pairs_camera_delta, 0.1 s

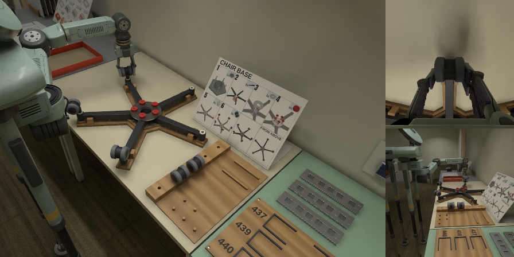R -330 -285 1413, -5 75 66, 90 -25 36, 52. Base. Camera 828, 6 -75 -66

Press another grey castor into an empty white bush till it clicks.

position x=+0 y=+3 z=+3 rotation rx=-0.2 ry=+0.0 rz=+0.0 grip=-9
